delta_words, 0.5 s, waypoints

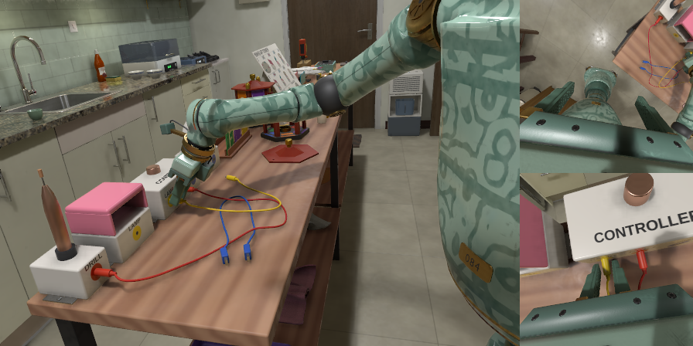R -219 364 799, -48 87 13, 26 -1 97, 21. L -21 -31 373, 0 100 0, -14 0 99, 110. Base. Camera 406, -3 37 93, 100 9 0

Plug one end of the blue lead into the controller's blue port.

R right 21 up 43 near 12 ccw 3 tipright 1 L right 0 B500500500
